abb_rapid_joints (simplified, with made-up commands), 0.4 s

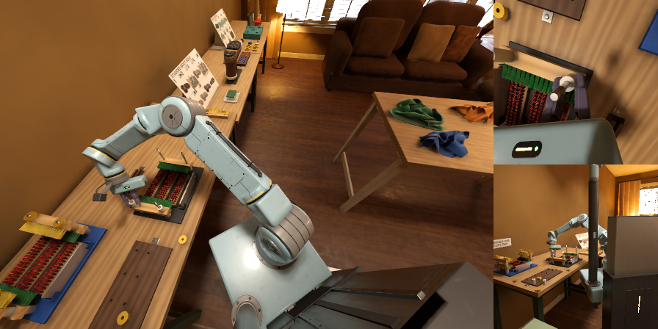R joints -16 60 47 79 -36 85 41, 422 415 889, -54 8 -84, 16 99 -1, 18. Torso joints 488. Camera 4 150 1466, 52 -28 -81, -47 -88 0
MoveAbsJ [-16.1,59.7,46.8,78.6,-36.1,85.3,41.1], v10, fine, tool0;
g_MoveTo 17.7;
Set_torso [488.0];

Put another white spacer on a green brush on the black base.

g_MoveTo 27.9;
